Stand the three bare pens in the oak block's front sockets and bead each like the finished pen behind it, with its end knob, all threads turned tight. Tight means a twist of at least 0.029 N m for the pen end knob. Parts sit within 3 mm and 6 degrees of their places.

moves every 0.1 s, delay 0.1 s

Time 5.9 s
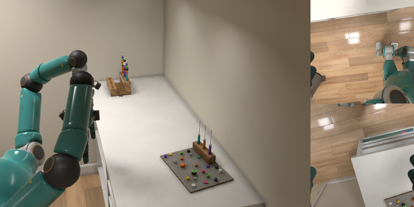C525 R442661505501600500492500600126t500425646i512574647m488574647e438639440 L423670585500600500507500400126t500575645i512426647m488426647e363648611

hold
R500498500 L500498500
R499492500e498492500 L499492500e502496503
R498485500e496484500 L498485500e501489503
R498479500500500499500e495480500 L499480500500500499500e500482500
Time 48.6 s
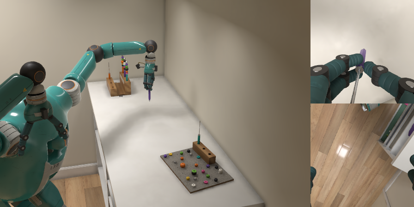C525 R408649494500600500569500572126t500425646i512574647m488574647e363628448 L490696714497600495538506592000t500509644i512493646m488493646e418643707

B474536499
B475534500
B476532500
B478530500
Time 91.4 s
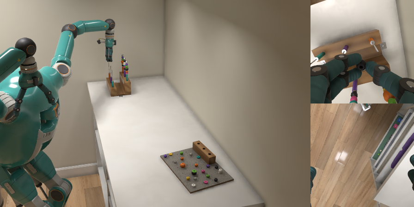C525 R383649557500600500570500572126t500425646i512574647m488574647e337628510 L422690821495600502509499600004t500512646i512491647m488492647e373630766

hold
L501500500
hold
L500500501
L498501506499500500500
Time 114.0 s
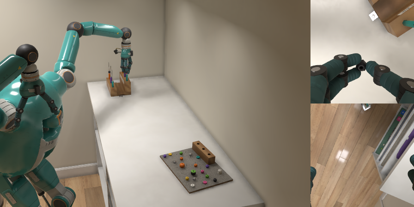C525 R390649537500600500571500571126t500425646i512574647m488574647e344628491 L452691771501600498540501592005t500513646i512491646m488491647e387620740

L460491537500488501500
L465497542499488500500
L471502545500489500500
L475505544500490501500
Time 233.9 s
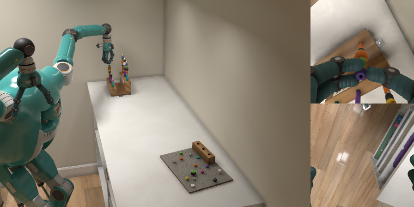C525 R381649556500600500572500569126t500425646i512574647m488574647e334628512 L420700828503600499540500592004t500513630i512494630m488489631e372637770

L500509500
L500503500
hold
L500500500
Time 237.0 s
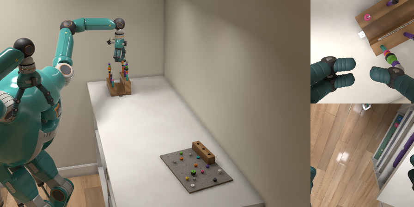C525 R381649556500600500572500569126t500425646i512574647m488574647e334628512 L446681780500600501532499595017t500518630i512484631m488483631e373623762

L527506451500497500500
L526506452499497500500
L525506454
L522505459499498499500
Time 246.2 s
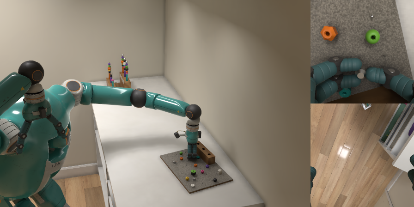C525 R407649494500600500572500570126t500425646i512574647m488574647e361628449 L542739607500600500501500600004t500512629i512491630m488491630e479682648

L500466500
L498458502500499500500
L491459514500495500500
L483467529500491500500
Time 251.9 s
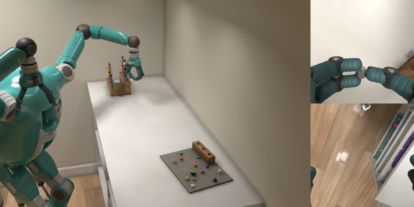C525 R383649557500600500571500570126t500425646i512574647m488574647e336628512 L467698752501600500420501560004t500512629i512492630m488491630e394628763

L488459520499487500500
L481469533500486500500e479488497
L477482542500487500500
L474493547499488500500
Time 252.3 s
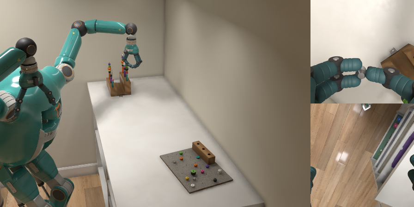C525 R383649557500600500571500570126t500425646i512574647m488574647e336628512 L462681760501600500410501544004t500512629i512492630m488491630e387623762

L473499548500488500500
L473500548500488500500
L473500548500489500500
L473500548500489500500e490503503
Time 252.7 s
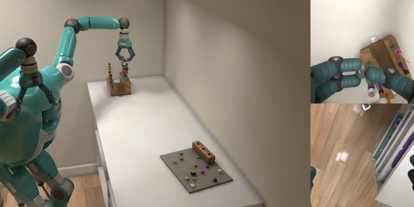C525 R383649557500600500571500570126t500425646i512574647m488574647e336628512 L451679781501600499404502527004t500512629i512492630m488491630e378620761

L473500549500489500500e493505504
L473500548500489500500e497506504
L473500548501488500500e501507505
L473501548501488500500e505510507
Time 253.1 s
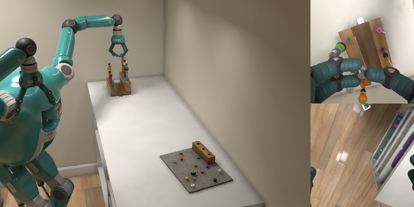C525 R383649557500600500571500570126t500425646i512574647m488574647e336628512 L439679802502600498401502511004t500512629i512492630m488491630e375622762

L473505547500488501500e509513509
L475511545500488500500
L481522536500487500500
L487531524500488501500
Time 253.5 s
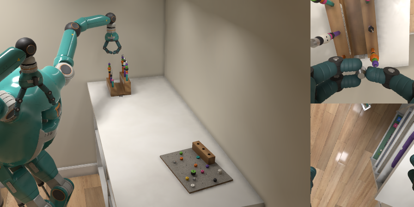C525 R383649557500600500571500570126t500425646i512574647m488574647e336627512 L427682823502600498400502492004t500512629i512492630m488491630e378628766

L494529512501491501500
L498522505501494500500
L499511501
L500504500
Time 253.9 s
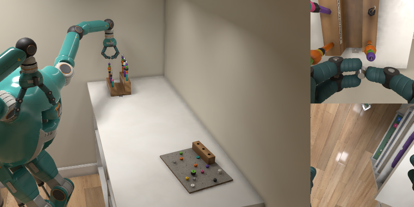C525 R383649557500600500571500570126t500425646i512574647m488574647e336628512 L423694830502600499402502478004t500512629i512492630m488491630e380632768

hold
hold
Lt500497498i500502500m500503499
hold
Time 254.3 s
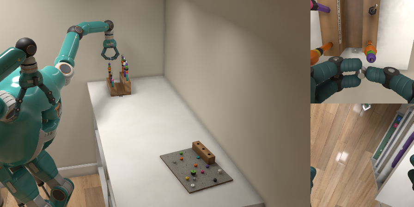C525 R383649557500600500571500570126t500425646i512574647m488574647e336627512 L423695830502600499403502478004t500512629i512492630m488491630e380632768

L500499499
hold
hold
L501500500t500498499i500502499m500501499
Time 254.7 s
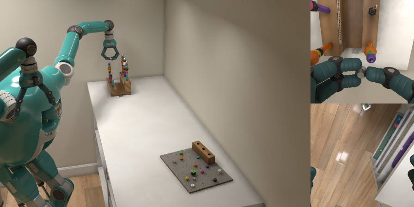C525 R383649557500600500571500570126t500425646i512574647m488574647e336627512 L423694830502600499403502478004t500512629i512491631m488492630e380632768

hold
hold
L496501498499500500500m500502499
L492502495497500500500
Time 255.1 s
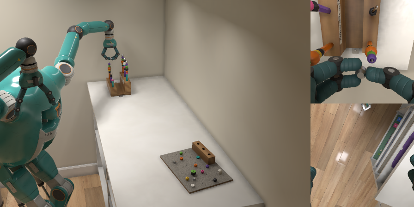C525 R383649557500600500571500570126t500425646i512574647m488574647e336627512 L423695829502600499403502478004t500512629i512491631m488491630e380632768

L491503495497500499500
L493504497498500499500
L496505499
L499506499
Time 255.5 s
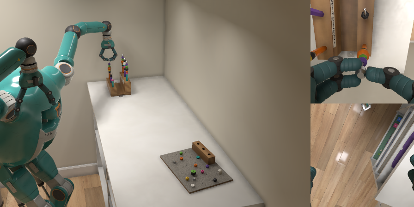C525 R383649557500600500571500570126t500425646i512574647m488574647e336627512 L420696828503600495403502477004t500512629i512491631m488491630e377632768

L500506499
L500506500
L500507500
L501507500i500503499
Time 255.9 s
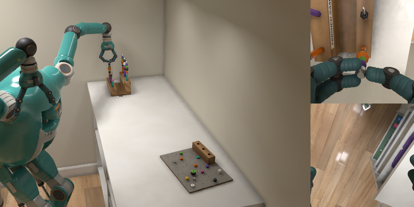C525 R383649557500600500571500570126t500425646i512574647m488574647e336627512 L419699827503600495403502477004t500512629i512491631m488491630e376632768

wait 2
Lt500497499
hold
L500501500500504501500
L499501500500522500500i500503498m500503499e500506504
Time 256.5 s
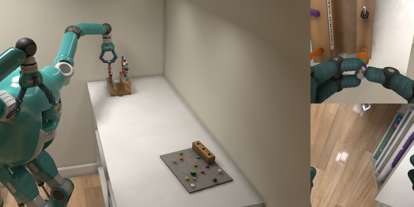C525 R383649557500600500571500570126t500425646i512574647m488574647e336627512 L420700827503600495403502477003t500512629i512492631m488491630e377632769

L499501501500543500500
L499501501500552500500
L500501501500553500500
L500501501500554500500e499508504
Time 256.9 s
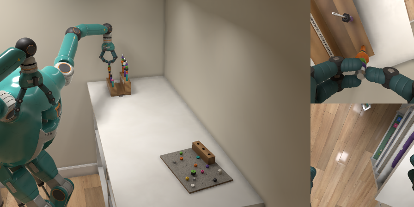C525 R383649557500600500571500570126t500425646i512574647m488574647e336628512 L419700827500600494405502530003t500512629i512492631m488492630e377635770

L500501501500554500500
L500501501500554500500
L500501500501554500500
L501501499501555500500e493504501
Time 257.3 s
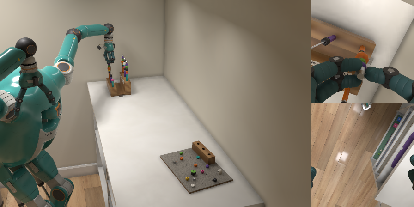C525 R383649557500600500571500570126t500425646i512574647m488574647e336627512 L419700828496600496456502590003t500512629i512492630m488492630e377637771

L500501500500554500500
L500501501500554500500
L500501500500554500500
L500501500500554500500e489504502
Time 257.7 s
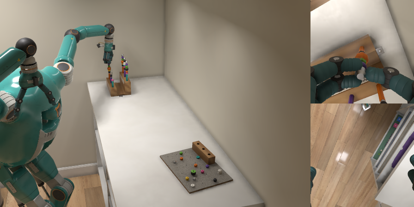C525 R383649557500600500571500570126t500425646i512574647m488574647e336628512 L419700828494600501536502593003t500512629i512492630m488492630e374638771

L500501500500553500500
L500501500500554499500
L499501499500554499500
L499501499500554500500e489507501
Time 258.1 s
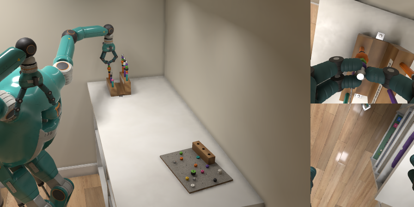C525 R383649557500600500571500570126t500425646i512574647m488574647e336627512 L420700828497600504593502538002t500512629i512492630m488492630e370639772

L500501500500554500500
L500501500500553500500
L499501500500554500500e492508501
L499501499500554500500
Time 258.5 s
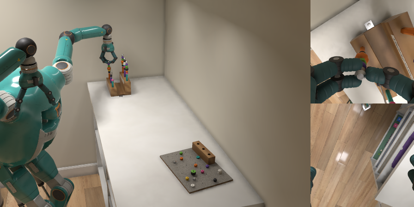C525 R383649557500600500571500570126t500425646i512574647m488574647e336628512 L420700827501600506591502459002t500512629i512492630m488492630e366642772

L498502500500554500500
L498502500500554500500e497509502
L499502500500554499500
L499501500499554499500
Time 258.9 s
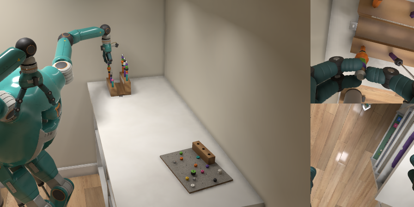C525 R383649557500600500571500570126t500425646i512574647m488574647e336628512 L420700827504600503532502405002t500512629i512492630m488492630e364645773

L499501500500550500500
L499502500500531500500
L500501501500511500500
hold
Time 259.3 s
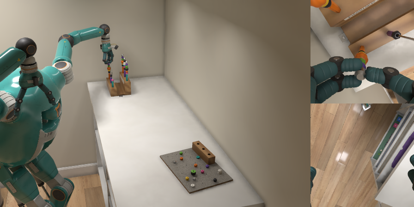C525 R383649557500600500571500570126t500425646i512574647m488574647e336628512 L419700827506600500466502406002t500512628i512492630m488492630e364647773

L500501500
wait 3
Lt500499500i500500499m500499500
Lt500503500i500496500m500495500
Lt500505501i500493501m500493501
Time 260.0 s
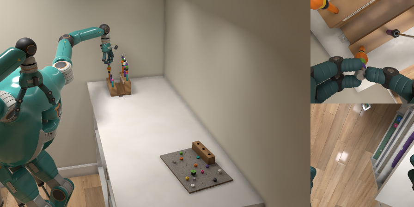C525 R383649557500600500571500570126t500425646i512574647m488574647e336628512 L419700827506600499465502406003t500512628i512491630m488492630e365647773

Lt500505501i500493501m500493501
L500501500m500495501
Li500498500
hold
L500500500500496501500t500503500i500497500m500497500e501503501
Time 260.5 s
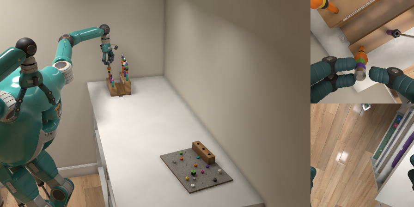C525 R383649557500600500571500570126t500425646i512574647m488574647e336628512 L419701827506600499465501406015t500517629i512484631m488484631e364647773

L501499499499476504500t500503500m500497500e505499500
L502499498499454506500
L502499499499444504500
L502500500500442501500e504496500
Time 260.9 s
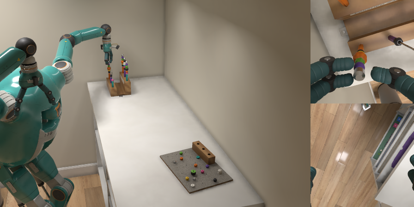C525 R383649557500600500571500570126t500425646i512574647m488574647e336627512 L419700827501600500500500400021t500520629i512482631m488481631e367646773

L501500501500441500500
L501500501500441500500
L501500502500441501500
L502500502499442500500e505497499
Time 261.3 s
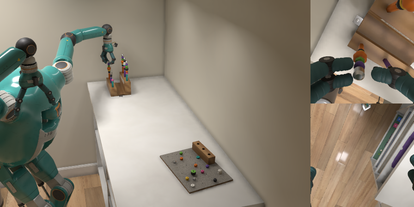C525 R383649557500600500571500570126t500425646i512574647m488574647e336627512 L420700827500600500577500436021t500520629i512481631m488481631e368643773

L502500502500442500500
L500500502500442500500
L499499502500442500500e502496499
L499499501500441500500
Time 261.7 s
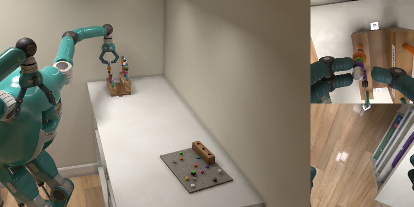C525 R383649557500600500571500570126t500425646i512574647m488574647e336628512 L420700828500600500598500518021t500520629i512481631m488481631e371641772

L499500501500441500500
L499500501500442500500e502494498
L499500501499442500500
L499500501499442500500
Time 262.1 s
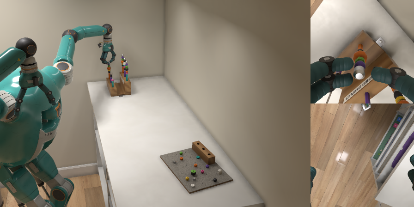C525 R383649557500600500571500570126t500425646i512574647m488574647e336628512 L420700828500600500548500588021t500520629i512481631m488481631e371639771

L498500500500442500500e502494498
L498500499500442500500
L499499499500442500500
L499499499499441500500t500499500i500501500m500501500e502493498
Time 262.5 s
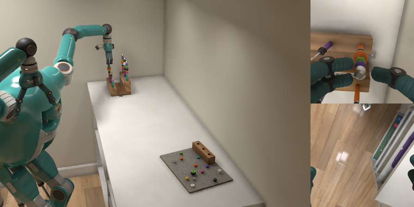C525 R383649557500600500571500570126t500425646i512574647m488574647e336628512 L419700828500600500464500593021t500520629i512481631m488481631e372636770

L499500499499442500500
L499501499500446500500t500495500i500505500m500504500
L500501499500466500500t500495500i500506500m500505500
L501500499500487500500m500505500
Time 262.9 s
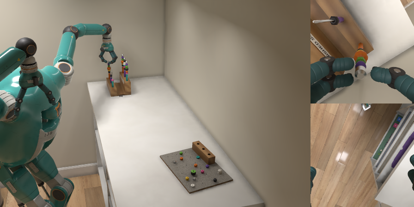C525 R383649557500600500571500570126t500425646i512574647m488574647e336627512 L418700828500600500406500533018t500518629i512483631m488482631e374632769

Lt500497500i500506500m500505500
Lt500497500i500506500m500505500
Lt500497500i500506500m500505500
Lt500499500i500503499m500505500
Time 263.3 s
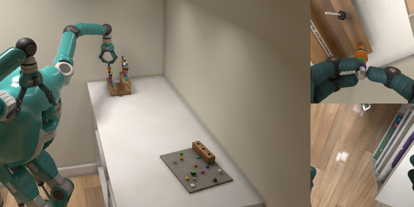C525 R383649557500600500571500570126t500425646i512574647m488574647e336627512 L418700828500600500403500522007t500514630i512490631m488488631e374632768

Lt500502500i500500499m500506500
Lt500500499i500502499m500501499
Lt500497498i500503498m500501498
Lt500495498i500504498m500502498
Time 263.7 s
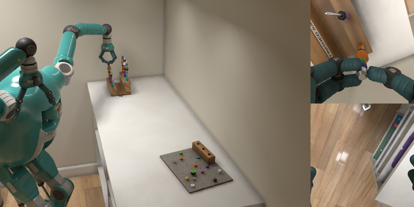C525 R383649557500600500571500570126t500425646i512574647m488574647e336627512 L418700828500600500403500522005t500514630i512492631m488493631e374632768

hold
L500499500500504500500
L500499501500525500500t500496498i500504498e496506502
L500500502500546500500
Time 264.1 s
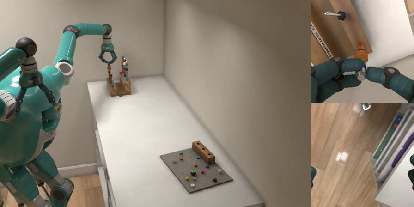C525 R383649557500600500571500570126t500425646i512574647m488574647e336627512 L418700828500600500403500525003t500512629i512493630m488492631e374632768

L500500502500556500500m500503498
L501500501500558500500t500496498m500504498
L502500501500558500500t500495498e496510503
L501500501501558500500i500504498
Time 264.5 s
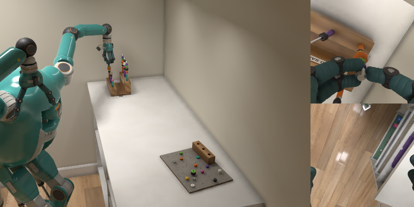C525 R383649557500600500571500570126t500425646i512574647m488574647e336627512 L419700828500600500448500586002t500512629i512494630m488492630e373635770

L501500500500558500500m500504498
L502501499500559500500
L502501499500558500500e497508503
L501500499500558500500
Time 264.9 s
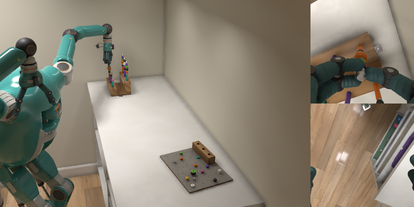C525 R383649557500600500571500570126t500425646i512574647m488574647e336628512 L420700828500600500533500594001t500511629i512494630m488492630e372638771

L501500499500558500500
L501500498501558499500e496506502
L501500498500559499500
L500500498500559500500
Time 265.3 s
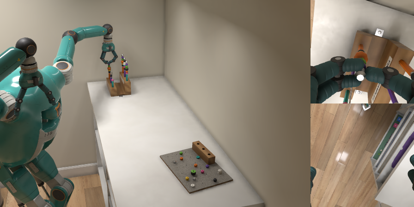C525 R383649557500600500571500570126t500425646i512574647m488574647e336628512 L420700828500600500594500535001t500511629i512494630m488492630e370641772

L499500498500558500500e496506502
L499500498500558500500
L499500498500559500500
L498500499500559500500e495505500
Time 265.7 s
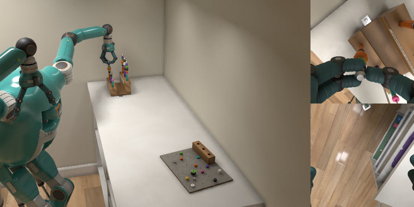C525 R383649557500600500571500570126t500425646i512574647m488574647e336628512 L420700827500600500587500450001t500511629i512494630m488492630e369643773

L498500499500558499500
L498500499500558499500
L497500500500558500500e497506501
L498500500500555500500
